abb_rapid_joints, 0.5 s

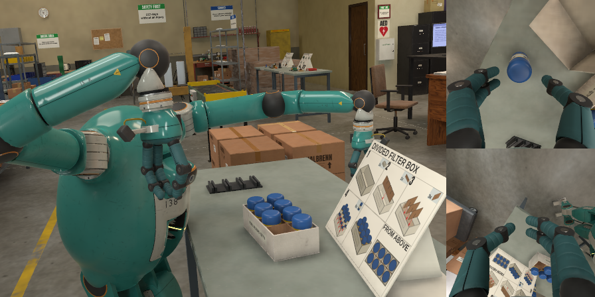R joints 105 101 -65 107 109 -106 -127, 379 -406 320, 11 -6 -99, -93 33 -13, 17, tips 0 -18 145, 12 16 146, -12 16 146. L joints 94 55 -76 47 -83 91 -101, 612 362 132, 0 -1 -100, -39 -92 1, 70, tips 0 44 145, 12 -43 147, -12 -43 147. Torso joints 476. Base. Camera 808 -1084 576, -41 88 -23, 91 41 -7
T_ROB_R: MoveAbsJ [105.3,101.0,-65.4,107.1,109.0,-106.1,-127.1], vmax, fine, tool0;
T_ROB_R: g_MoveTo 16.9;
T_ROB_R: Set_thumb [0.0,-17.7,145.5];
T_ROB_R: Set_index [11.5,16.5,146.4];
T_ROB_R: Set_middle [-11.5,16.0,146.2];
T_ROB_L: MoveAbsJ [94.2,55.3,-76.3,47.3,-83.1,91.1,-101.1], vmax, fine, tool0;
T_ROB_L: g_MoveTo 70.4;
T_ROB_L: Set_thumb [0.0,44.5,145.3];
T_ROB_L: Set_index [11.5,-42.9,146.5];
T_ROB_L: Set_middle [-11.5,-43.1,146.8];
Set_torso [475.6];
Set_base [0.0,0.0,0.0];

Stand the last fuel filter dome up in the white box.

T_ROB_R: g_MoveTo 17.5;
T_ROB_R: Set_thumb [0.0,-17.8,145.5];
T_ROB_R: Set_index [11.5,16.9,146.3];
T_ROB_L: MoveAbsJ [91.7,55.8,-76.4,49.0,-83.5,88.4,-100.6], vmax, fine, tool0;
T_ROB_L: g_MoveTo 60.5;
T_ROB_L: Set_thumb [0.0,39.9,145.3];
T_ROB_L: Set_index [11.5,-38.4,146.5];
T_ROB_L: Set_middle [-11.5,-38.6,146.8];
Set_base [0.0,-0.3,0.0];
